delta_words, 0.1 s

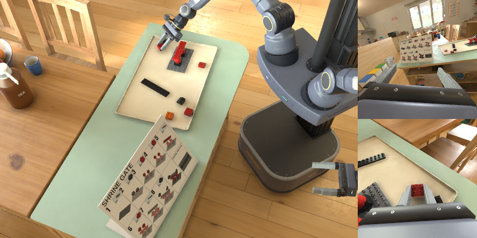R -195 1471 1439, -66 65 -38, -50 0 87, 31. L 378 1234 561, -97 16 18, 23 33 92, 110. Base. Camera 2220, -6 83 55, 100 7 0

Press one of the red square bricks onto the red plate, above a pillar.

R right 3 up 32 near 4 cw 1 close 31 L right 0 tipaway 0 B500500500
